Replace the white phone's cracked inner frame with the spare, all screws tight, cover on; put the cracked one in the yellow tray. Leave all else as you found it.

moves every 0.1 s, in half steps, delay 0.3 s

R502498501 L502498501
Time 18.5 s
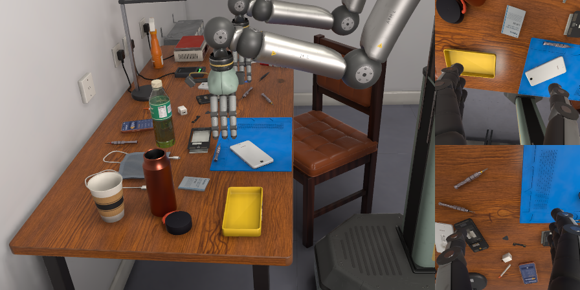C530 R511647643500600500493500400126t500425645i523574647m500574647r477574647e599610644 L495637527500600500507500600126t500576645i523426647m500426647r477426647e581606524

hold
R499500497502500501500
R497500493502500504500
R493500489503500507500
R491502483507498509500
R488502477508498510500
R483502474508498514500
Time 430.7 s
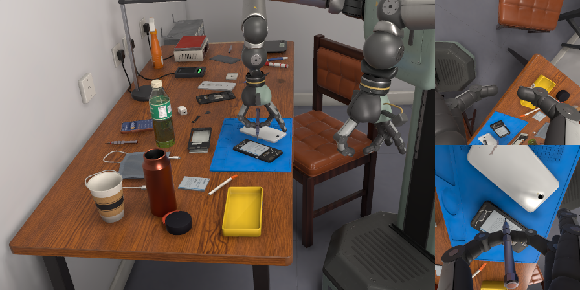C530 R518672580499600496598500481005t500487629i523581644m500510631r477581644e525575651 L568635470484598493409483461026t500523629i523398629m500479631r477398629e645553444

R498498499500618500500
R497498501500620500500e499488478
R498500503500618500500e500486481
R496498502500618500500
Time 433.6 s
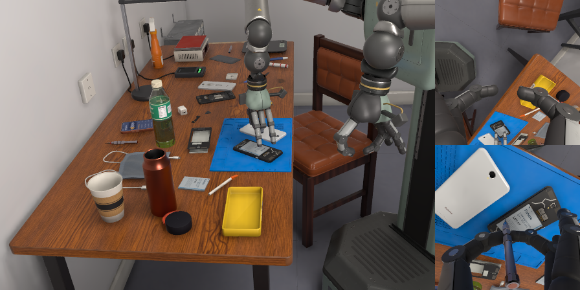C530 R518674579496600497561500421005t500487629i523581644m500510631r477581644e526567646 L568635470484598493409482461026t500523629i523398629m500479631r477398629e645553444

R504502505500380500500e504484493
R501502505498380499500e501502503
R500502507498380499500
R500502507500380500500e496514500
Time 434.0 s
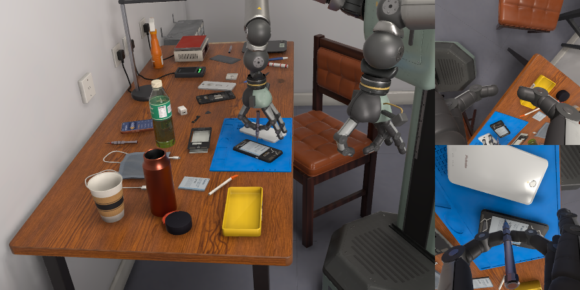C530 R519673580499600496599501486005t500487629i523581644m500510631r477581644e527563646 L568635470484598493409482461026t500523629i523398629m500479631r477398629e645553444

R500502504500380500500
R500502504500380500500e494516494
R498502503500380500500e492520493
R498502503500380500500e493516491
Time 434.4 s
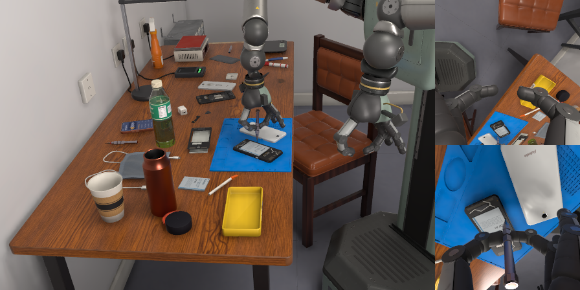C530 R519674581502600497573500568005t500487629i523581644m500510631r477581644e527564647 L568635470484598493409482461026t500523629i523398629m500479631r477398629e645553444

R498502503500380500500
R498502503500380500500e497506486
R497502501501380498500
R497502501501380498500
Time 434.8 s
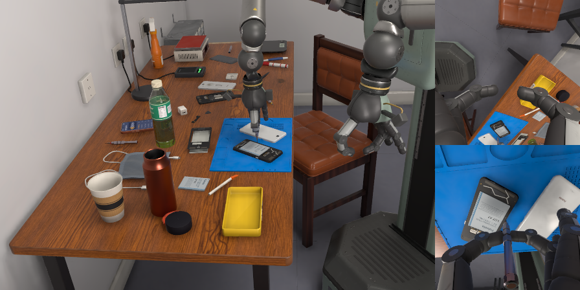C530 R518674581504600500493500600005t500487629i523581644m500510631r477581644e526566645 L568635470484598493409482461026t500523629i523398629m500479631r477398629e645553444

R498502499500380500500
R500502500500388500500
R500502500500428500500
hold
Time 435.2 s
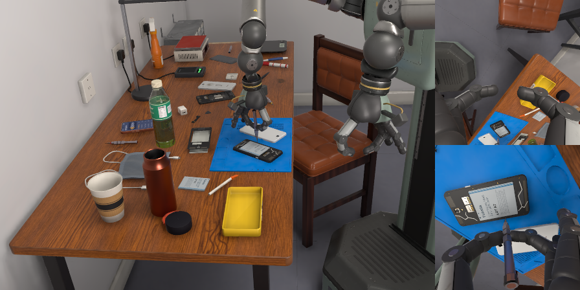C530 R517673581502600504418500557005t500487629i523581644m500510631r477581644e526564642 L568635470484598493409482461026t500523629i523398629m500479631r477398629e645553444

hold
hold
R501494503
R501486503500506500500
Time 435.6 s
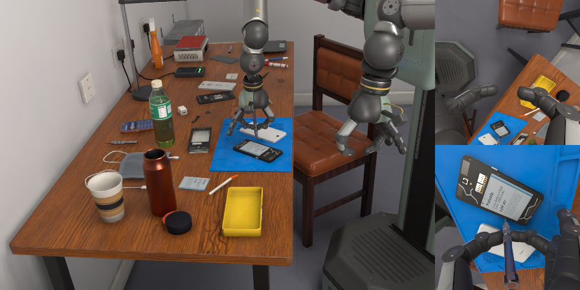C530 R517673581500600505402499518005t500487629i523581644m500510631r477581644e526563640 L568635470484598493409482461026t500523629i523398629m500479631r477398629e645553444

R502486504500548500500
R504494505500594500500e497512512
R504500505500614500500
R505498503499618502500
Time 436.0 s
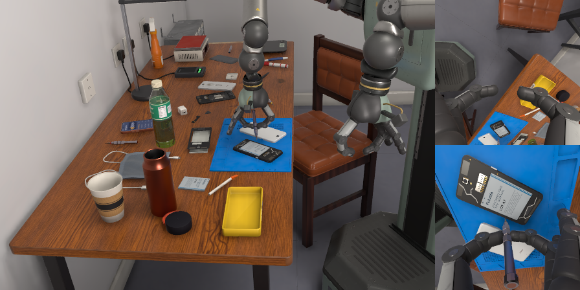C530 R516672581501600505403499525005t500487629i523581644m500510631r477581644e526562641 L568635470484598493409483461026t500523629i523398629m500479631r477398629e645553444

R506498501499618502500
R506498501500620500500e497520517
R504500500500618500500
R505500499500618500500
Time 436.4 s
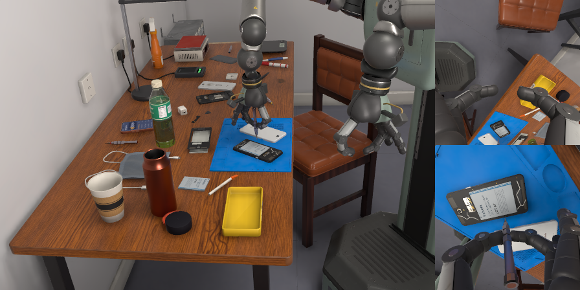C530 R517672582504600502465500594005t500487629i523581644m500510631r477581644e526567646 L568635470484598493409483461026t500523629i523398629m500479631r477398629e645553444

R505500499500620500500
R504498498500618500500e500514512
R504498498500618500500
R504498498502618501500
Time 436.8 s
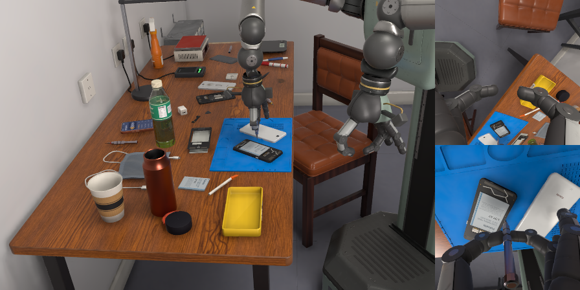C530 R518672581504600498541500591005t500487629i523581644m500510631r477581644e525572650 L568635470484598493409483461026t500523629i523398629m500479631r477398629e645553444

R502498497500618500500
R499498497500618500500e497512501
R499498497500618500500e499492490
R499500497500618500500e499484486
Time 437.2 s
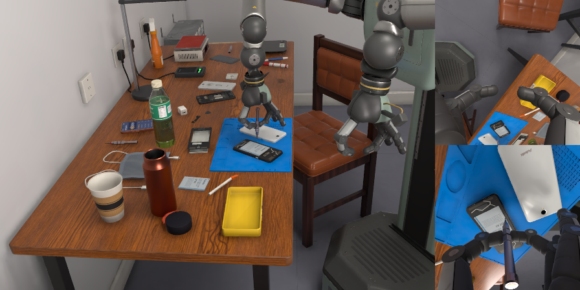C530 R519672580500600495599500515005t500487629i523581644m500510631r477581644e525576652 L568635470484598493409482461026t500523629i523398629m500479631r477398629e645553444

R498498499500618500500
R498498499500618500500e498494480
R497500501500620500500e498490480
R497498501500618500500e498492480
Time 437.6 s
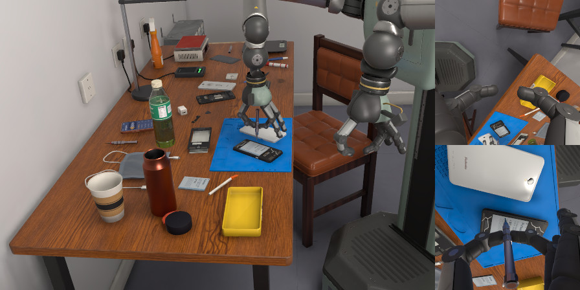C530 R518672580497600496574500433005t500487629i523581644m500510631r477581644e525574651 L568635470484598493409482461026t500523629i523398629m500479631r477398629e645553444

R499498502500620500500e499488478
R498498503502620501500
R498498503500620500500e500492481
R500500504500618500500e500488488
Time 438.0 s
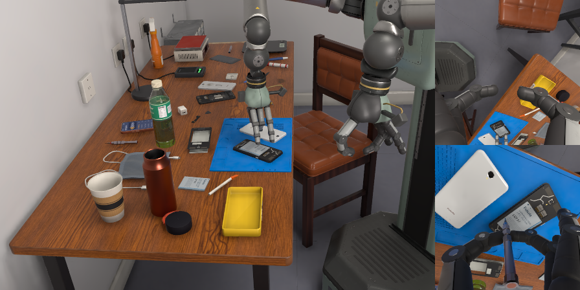C530 R517672579495600500494500400005t500487629i523581644m500510631r477581644e525572647 L568635470484598493409483461026t500523629i523398629m500479631r477398629e645553444

R500496504499618502500
R499498506500612500500
R500500504500570500500
hold
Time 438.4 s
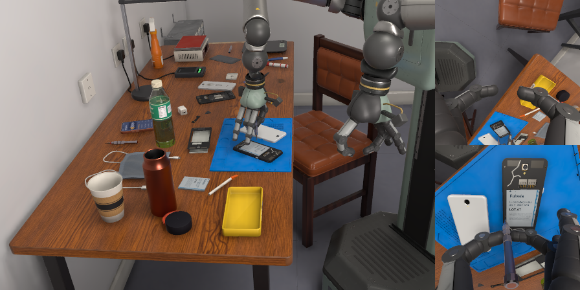C530 R517672580497600504425500433005t500487629i523581644m500510631r477581644e524571645 L568635470484598493409483461026t500523629i523398629m500479631r477398629e645553444

hold
hold
hold
R502508501e500496493
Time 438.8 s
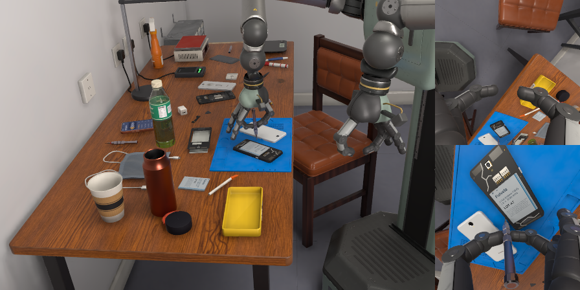C530 R516672581498600504405500470005t500487629i523581644m500510631r477581644e524573645 L568635470484598493409482461026t500523629i523398629m500479631r477398629e645553444

R501516503e499500490
R501510503e498508496
R502502501500494500500e498506499
R502502501500458500500e500496496
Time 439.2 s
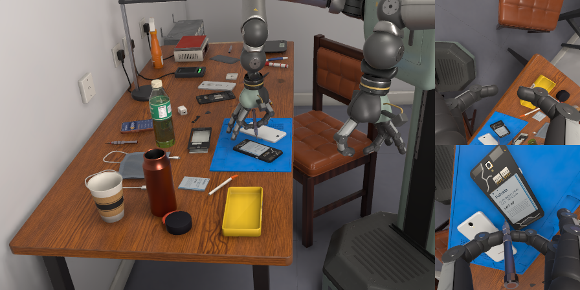C530 R516673581498600504405500469005t500487629i523581644m500510631r477581644e524573644 L568635470484598493409482461026t500523629i523398629m500479631r477398629e645553444

R503502499500418500500
R503502499500398500500
R504502500500396500500e503488499
R504502500500396500500
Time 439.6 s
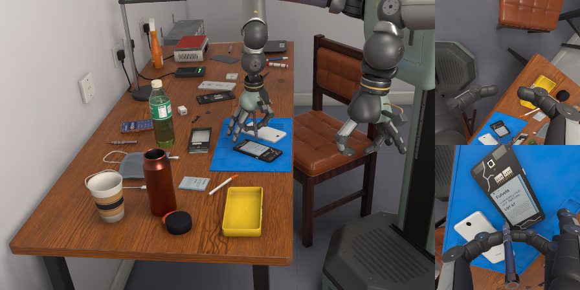C530 R516673580497600504418500442005t500487629i523581644m500510631r477581644e524572644 L568635470484598493409483461026t500523629i523398629m500479631r477398629e645553444

R504502500500396500500
R504502500498396499500e504488505
R505502503498396499500
R505502503500396500500
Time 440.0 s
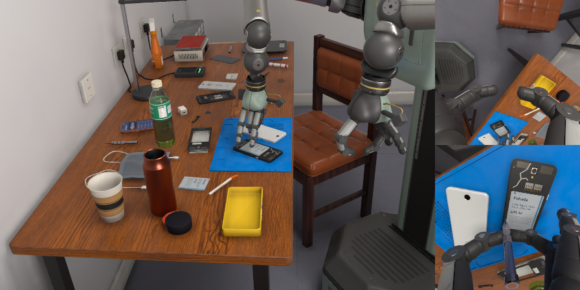C530 R517673580495600501473500404005t500487629i523581644m500510631r477581644e525569645 L568635470484598493409482461026t500523629i523398629m500479631r477398629e645553444

R505502503500396500500e504490498
R505502503500396500500
R505502503500394500500
R504502505500394500500e499510509
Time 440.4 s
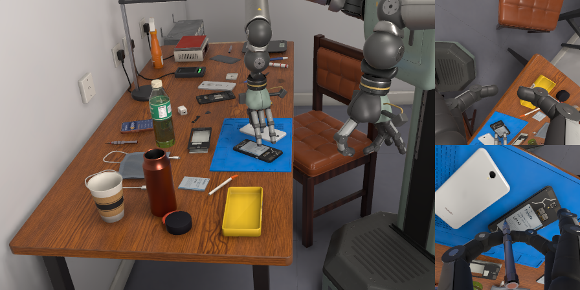C530 R518673579495600498548500412005t500487629i523581644m500510631r477581644e526566646 L568635470484598493409482461026t500523629i523398629m500479631r477398629e645553444

R504502505500402500500
R502502504500438500500
hold
hold
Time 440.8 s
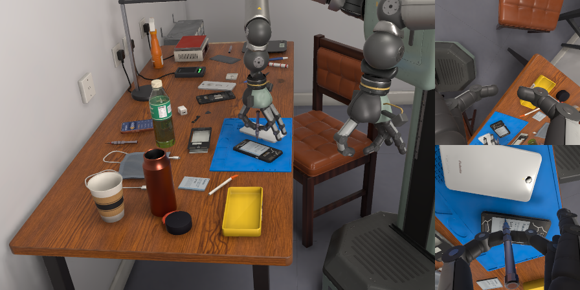C530 R518673580498600496596501471005t500487629i523581644m500510631r477581644e526566648 L568635470484598493409483461026t500523629i523398629m500479631r477398629e645553444

hold
R501490503
R501480503
R502482501
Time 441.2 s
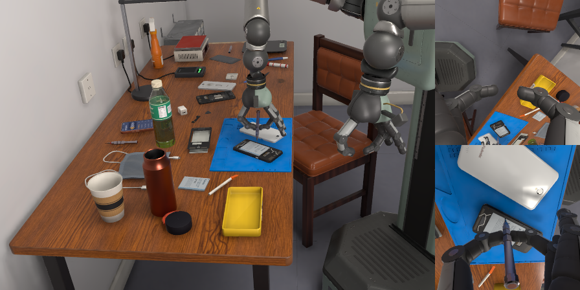C530 R518673580498600495599501489005t500487629i523581644m500510631r477581644e527566648 L568635470484598493409482461026t500523629i523398629m500479631r477398629e645553444

R502492501
hold
hold
hold
